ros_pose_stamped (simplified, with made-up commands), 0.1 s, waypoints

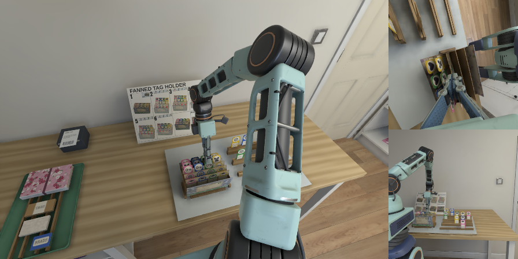R 430 -62 142, -42 -1 -91, -91 0 42, 0. Base. Head -15 45. Camera -2 114 784, 68 -18 -71, -26 -97 0
pose: {position: {x: 0.4303, y: -0.0619, z: 0.1417}, orientation: {x: 0.690, y: -0.692, z: -0.148, w: 0.153}}
gripper: {position: 0.0002}
base: {forward: 0.0000, left: 0.0000, turn_left: 0.000}
head: {pan: -0.263, tilt: 0.787}

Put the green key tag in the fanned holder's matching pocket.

pose: {position: {x: 0.4300, y: -0.0612, z: 0.1393}, orientation: {x: 0.691, y: -0.692, z: -0.147, w: 0.148}}
gripper: {position: 0.0156}
base: {forward: -0.0003, left: 0.0000, turn_left: 0.000}
head: {pan: -0.247, tilt: 0.787}
